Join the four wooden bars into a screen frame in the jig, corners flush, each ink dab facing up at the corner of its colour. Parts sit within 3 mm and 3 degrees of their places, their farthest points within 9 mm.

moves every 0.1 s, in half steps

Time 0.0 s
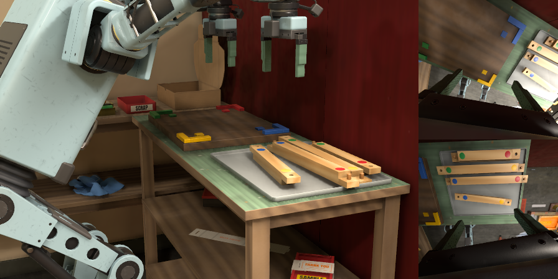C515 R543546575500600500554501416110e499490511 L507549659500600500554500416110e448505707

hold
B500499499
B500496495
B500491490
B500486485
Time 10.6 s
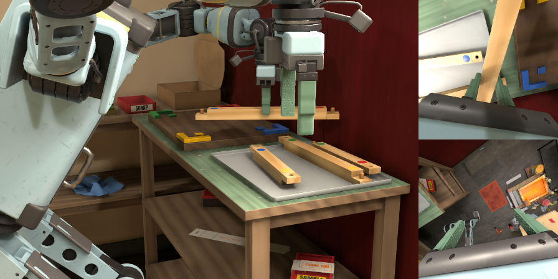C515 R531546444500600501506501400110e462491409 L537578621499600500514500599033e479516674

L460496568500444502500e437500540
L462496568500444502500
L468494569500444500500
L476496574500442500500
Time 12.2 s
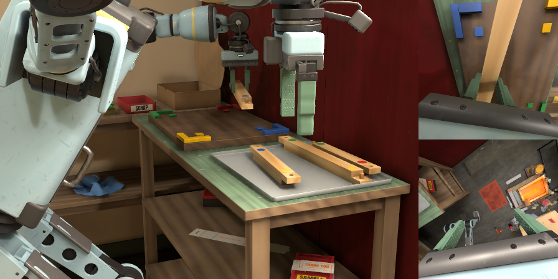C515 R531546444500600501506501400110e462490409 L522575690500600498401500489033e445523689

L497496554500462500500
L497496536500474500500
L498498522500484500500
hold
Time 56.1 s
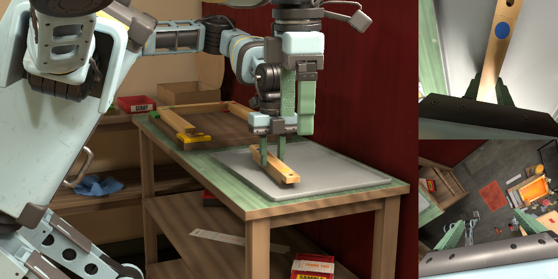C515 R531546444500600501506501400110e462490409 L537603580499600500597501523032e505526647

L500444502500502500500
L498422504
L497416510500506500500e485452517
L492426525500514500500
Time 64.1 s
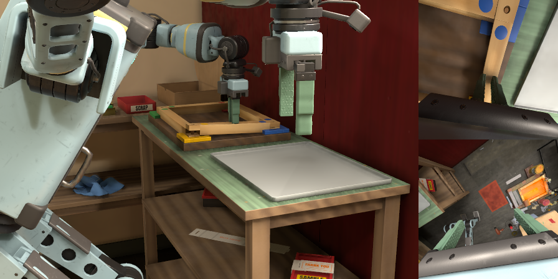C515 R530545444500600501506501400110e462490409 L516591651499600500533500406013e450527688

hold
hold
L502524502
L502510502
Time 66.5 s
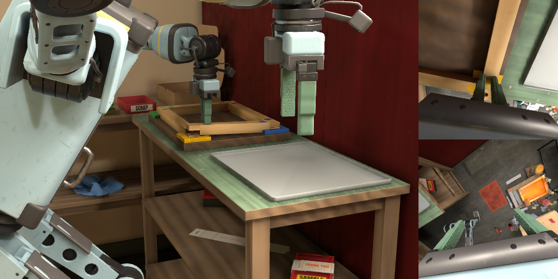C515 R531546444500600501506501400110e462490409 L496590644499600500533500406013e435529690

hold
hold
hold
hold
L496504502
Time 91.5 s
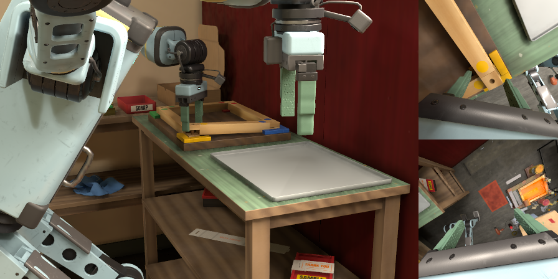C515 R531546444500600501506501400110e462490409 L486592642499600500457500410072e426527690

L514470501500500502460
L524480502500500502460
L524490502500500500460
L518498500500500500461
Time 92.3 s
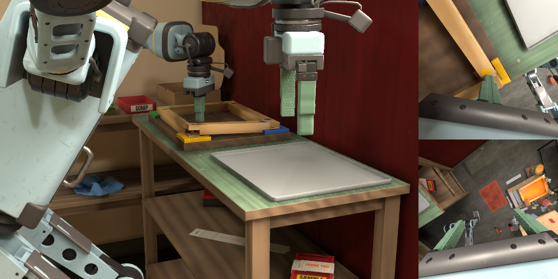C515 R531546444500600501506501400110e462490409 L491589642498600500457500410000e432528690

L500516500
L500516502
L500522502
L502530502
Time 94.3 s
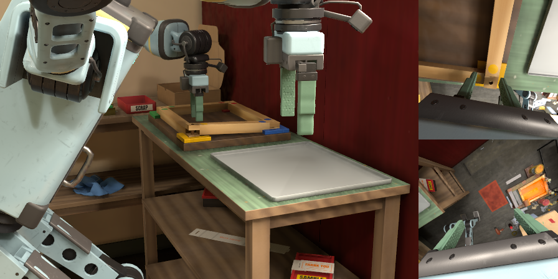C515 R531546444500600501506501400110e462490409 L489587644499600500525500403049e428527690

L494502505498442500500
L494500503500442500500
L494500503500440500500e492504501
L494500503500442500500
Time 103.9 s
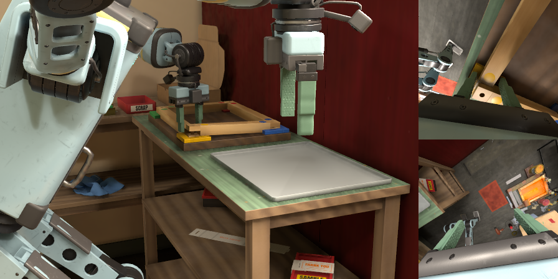C515 R531546444500600501506501400110e462491409 L484595646500600500582500557050e421526689

L500466498500498500500
L502468498500492500500
L506482499500478500500
L512494497500464500500
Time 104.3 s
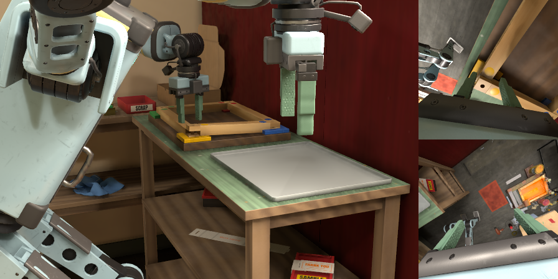C515 R531546444500600501506501400110e462490409 L484589646500600500577500563050e421526689

L514500497500452500500
L516500495500446500500
L518500494500442500500
L518500494500440500500
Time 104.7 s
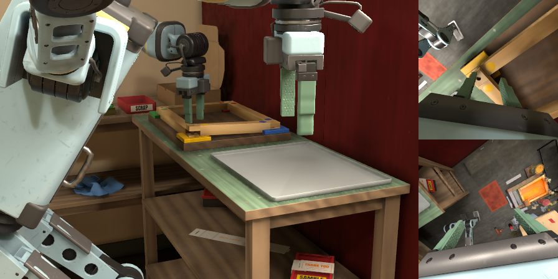C515 R531546444500600501506501400110e462490409 L488589645500600500547500588050e425527690

L518500494500440500500
L518500494500440500500
L518500496500440500500
L518500494500442500500
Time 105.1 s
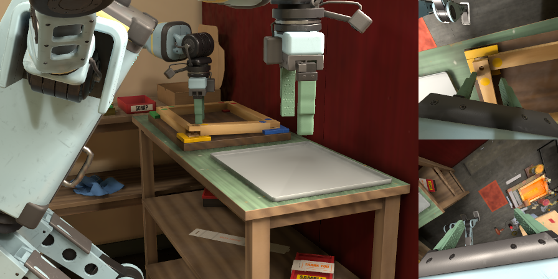C515 R531546444500600501506501400110e462490409 L492589644500600500502500600050e430528690

L516500495500448500500
L512500497500458500500
L508500497500472500500
L504502500500484500500
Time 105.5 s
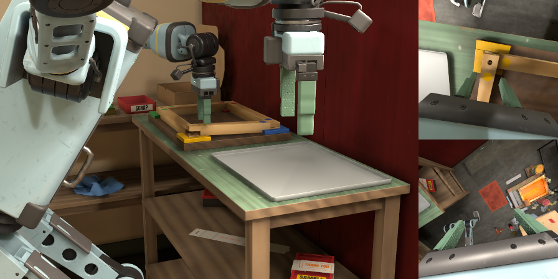C515 R531546444500600501506501400110e462490409 L494589643500600500472500596050e434528690

L502512500500492500500
L502524500
L502524500
L500518500
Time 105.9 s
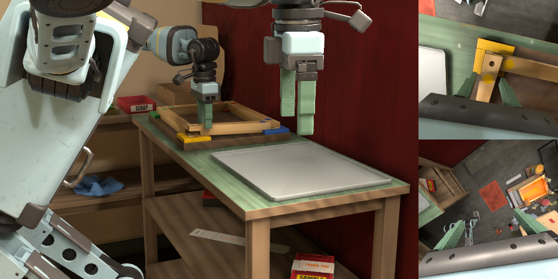C515 R531546444500600501506501400110e462490409 L495593643500600500467500594050e434529690

L498510500
hold
hold
hold
L500500500500500500460
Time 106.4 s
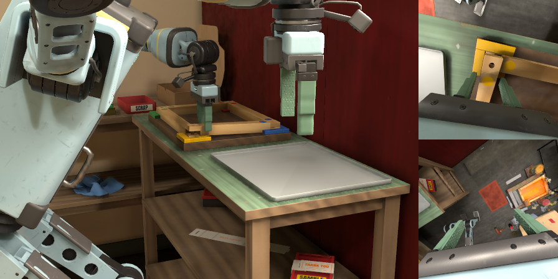C515 R531546444500600501506501400110e462490409 L495594643500600500467500594050e434529690

L500500500500500500460
L500500500500500500460
L500500500500500500467
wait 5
L496500502
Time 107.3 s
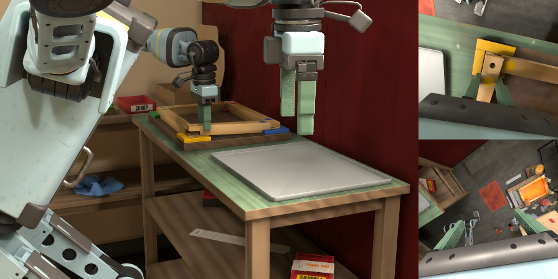C515 R531546444500600501506501400110e462490409 L495594643500600500467500594032e434529690

L494500503
L494502503
L494504503
L494508503
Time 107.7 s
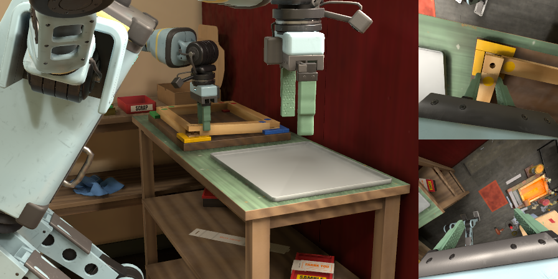C515 R531546444500600501506501400110e462490409 L494594643500600500467500594032e434529690

L496512502
L498518502
L498514502
hold
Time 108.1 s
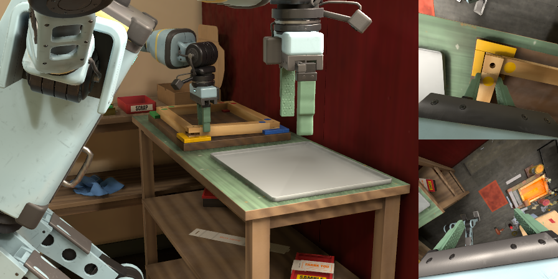C515 R531546444500600501506501400110e462490409 L494595643501600501467500594032e434529690

hold
L500512500
L502512498
L504514498
L502518498
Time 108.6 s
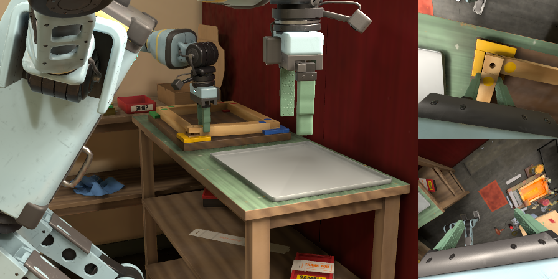C515 R531546444500600501506501400110e462490409 L495595643501600502467499594032e435529690

L502516498
L500506498
hold
hold
L500504498
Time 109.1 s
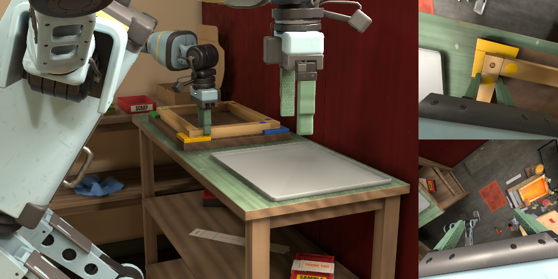C515 R531546444500600501506501400110e462490409 L495597643501600501467499594032e435530690

L500502498498500502513
hold
hold
hold
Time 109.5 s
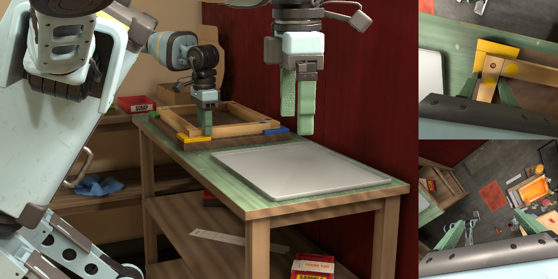C515 R531546444500600501506501400110e462490409 L495597643500600500467500594045e435530690

hold
hold
L500488500
L500474500
L498460500
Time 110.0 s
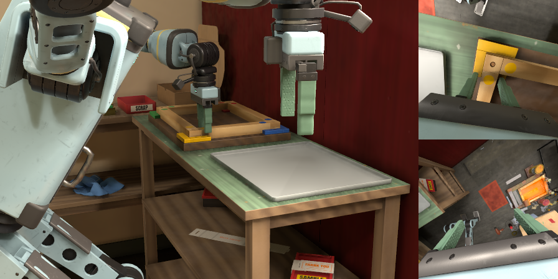C515 R531546444500600501506501400110e462490409 L495594643500600500467500594045e435529690

L494454501
L484470497
L474494496500500500468
L480518500
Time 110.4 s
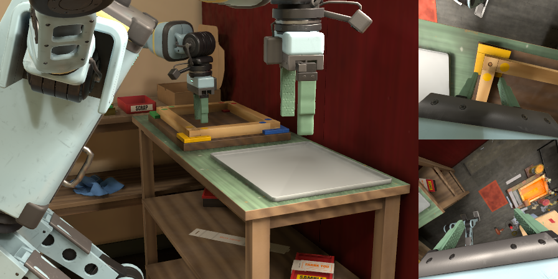C515 R531546444500600501506501400110e462490409 L491588642500600500467500594040e431528690

L494530501
L502528500
L502524500
L500520500
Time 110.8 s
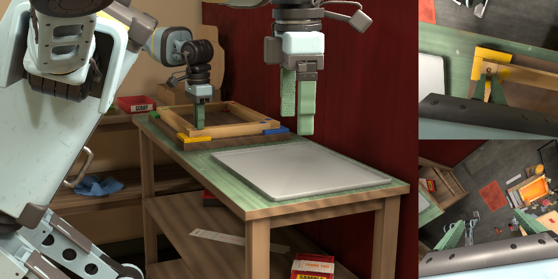C515 R531546444500600501506501400110e462490409 L491593642500600500467500594013e431528690

L500522502
L500528502
L500532502
hold
hold
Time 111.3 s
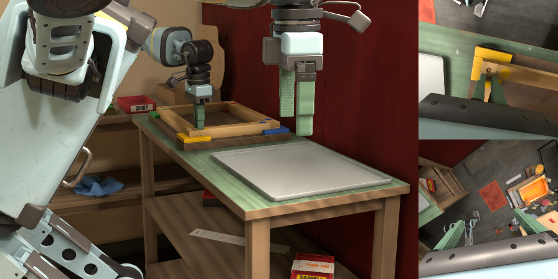C515 R531546444500600501506501400110e462490409 L491593642500600501467500594013e431528690

L500522502
L500508502
L502490502
L510472503
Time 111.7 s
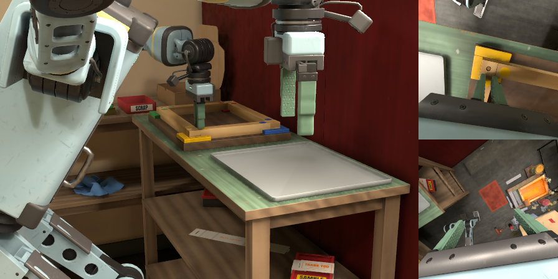C515 R531546444500600501506501400110e462491409 L491592643500600500467500594013e431528690

L529472509
L548484516
L570494524
L587498530
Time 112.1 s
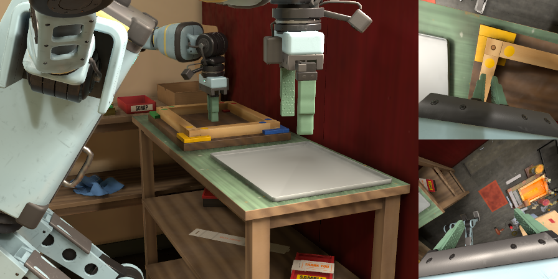C515 R531546444500600501506501400110e462490409 L501589646500600500467500594013e438529690

L593500532
L593500532
L595500532
L595500532e567506482
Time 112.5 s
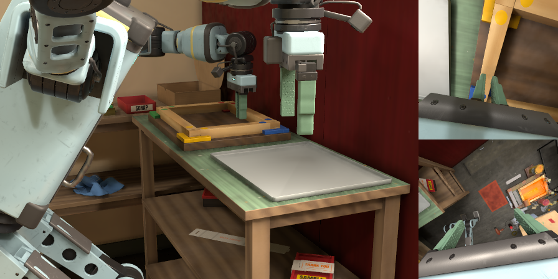C515 R531546444500600501506501400110e462490409 L524589654499600500467500594013e453534687

L585500531
L575500526
L552512518
L533522513
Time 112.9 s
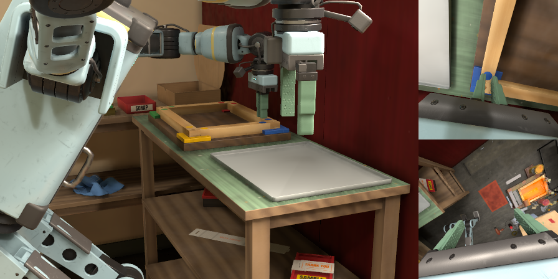C515 R531546444500600501506501400110e462491409 L539590659499600500467500594013e465535683

L517526509
L506526503
L502524500
L502524500
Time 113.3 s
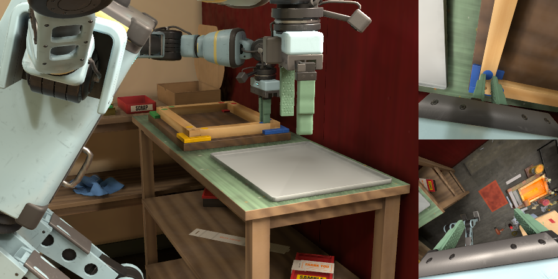C515 R531545444500600501506501400110e462491409 L540594660500600500467500594013e467536682

L502528500
L502532500
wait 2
L502538500
L502542500
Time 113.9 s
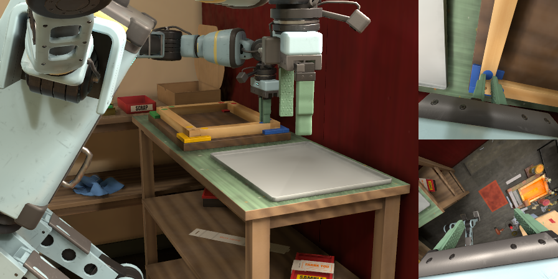C515 R530546444500600501506501400110e462491409 L540594660500600500467500594013e467536682

L502544500
L502548500
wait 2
L502538500
L502524500
L502496500
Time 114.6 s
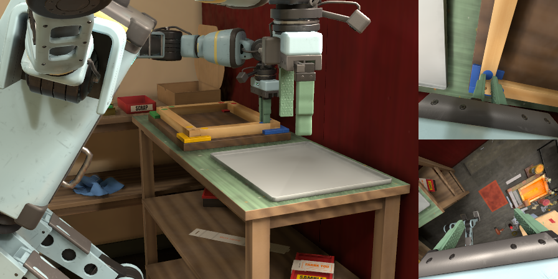C515 R530546444500600501506501400110e462491409 L540594660500600500467500594013e467537682

L500466502500502500500
L491442511500508498500
L480436522500514498500
L469440537500524500500
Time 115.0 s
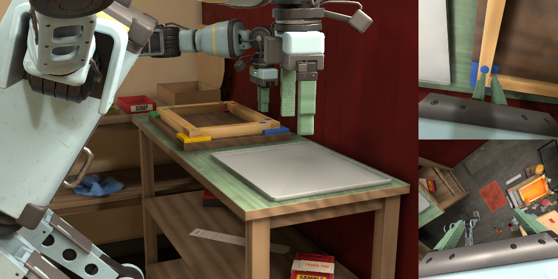C515 R531546444500600501506501400110e462491409 L539585661500600500471500596013e464534683

L460442548500530500540
L454440550500534500540
L452438552500534500540
L454440552500534500540
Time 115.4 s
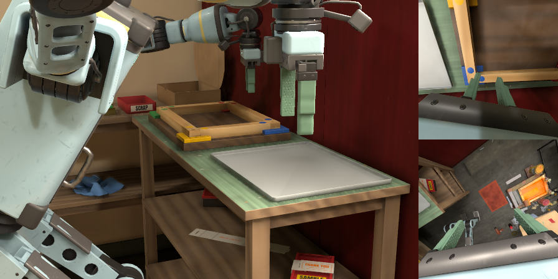C515 R531546444500600501506501400110e462491409 L528570673500600500497500600042e454529687

L454440552500534500540
L456442552500534500540
L456444550500534500540
L463452541500528500500
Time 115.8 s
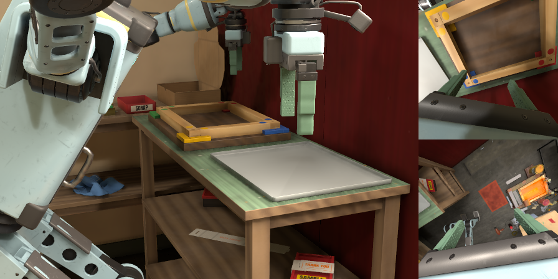C515 R531546444500600501506501400110e462491409 L520559683501600500520500598091e445526689

L471460535500522500500
L480474524500516502500
L489486515502508502500
L495494507502504500500
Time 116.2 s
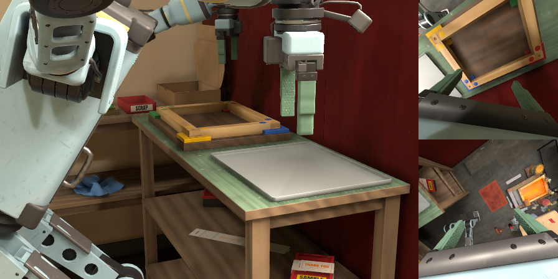C515 R531546444500600501506501400110e462491409 L514551690500600500535500594110e443525689

hold
hold
hold
hold
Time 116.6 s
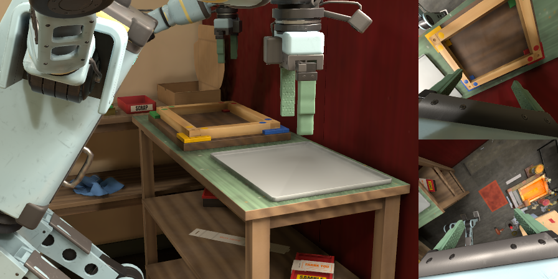C515 R531546444500600501506501400110e462491409 L513550690501600500536500593110e442525689

hold
hold
hold
hold
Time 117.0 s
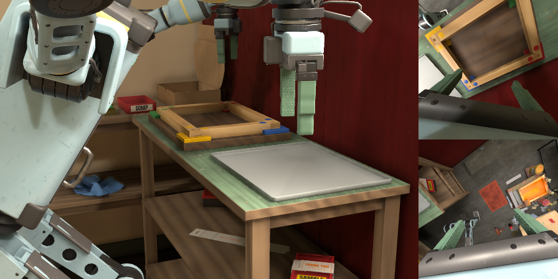C515 R531546444500600501506501400110e462491409 L513550690501600500536500593110e442525689

hold
hold
hold
hold
